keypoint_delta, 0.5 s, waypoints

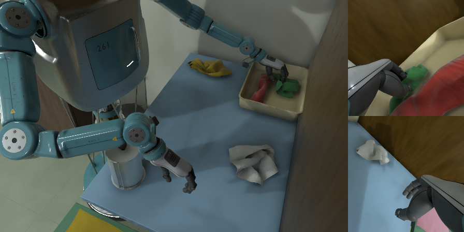R 10 680 424, 0 100 0, 91 0 -42, 41, tips 15 19 124, 21 75 125, 4 75 125. L 481 753 1002, 36 92 -16, -84 39 38, 0, tips 17 -44 121, 20 -58 124, 4 -57 124. Base. Camera 1582, 0 70 72, 100 0 0

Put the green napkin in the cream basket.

R500500500504500498496500502t500501500i500499500m500499500 L500498500482509508519492492t498516503i501493501m500491501 B500500500
